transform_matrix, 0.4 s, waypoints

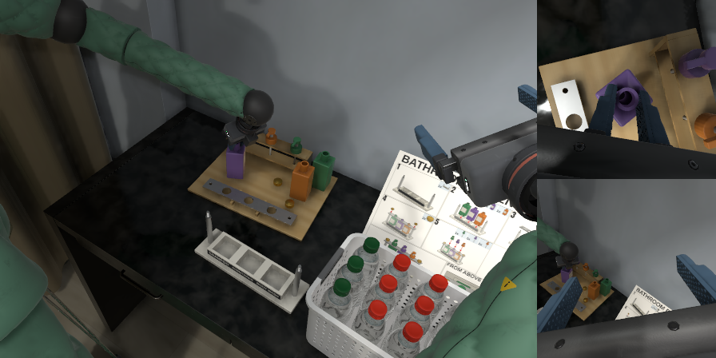R 582 -511 629, 71 67 -21, 68 -59 43, 110. L 771 71 132, 11 45 -88, 97 -23 0, 23. Base. Camera 129 -574 896, 55 44 -71, 66 -75 5
right matrix: -0.165 0.683 0.711 0.582 0.452 -0.589 0.670 -0.511 0.877 0.432 -0.212 0.629; gripper: 0.110
left matrix: 0.205 0.973 0.107 0.771 0.860 -0.231 0.454 0.071 0.467 -0.002 -0.884 0.132; gripper: 0.023
base: 0.000 0.000 0.000

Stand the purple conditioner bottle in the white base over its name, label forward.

right matrix: -0.166 0.683 0.711 0.582 0.453 -0.588 0.670 -0.510 0.876 0.433 -0.212 0.630
left matrix: 0.362 0.923 0.132 0.750 0.834 -0.383 0.397 0.045 0.417 -0.034 -0.908 0.177; gripper: 0.000
